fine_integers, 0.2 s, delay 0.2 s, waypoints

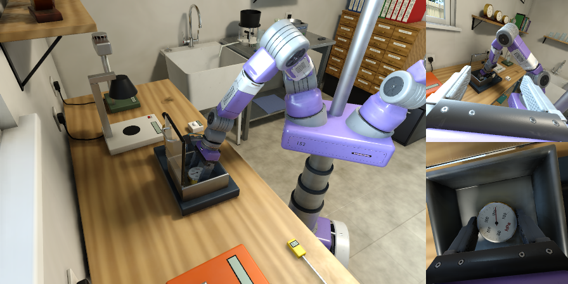R 357 -462 70, 27 -29 -92, -74 -67 0, 70. L 383 108 484, -16 -99 -7, -98 15 9, 94. Camera 990 -216 739, -76 -23 -61, -29 96 1
35666,-46162,6961,26818,-11827,5509,7022,38278,10809,48440,11896,-12690,9936,9400

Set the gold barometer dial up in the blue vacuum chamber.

35675,-46180,7053,26798,-11818,5487,8623,38267,10818,48446,11895,-12690,9937,9400
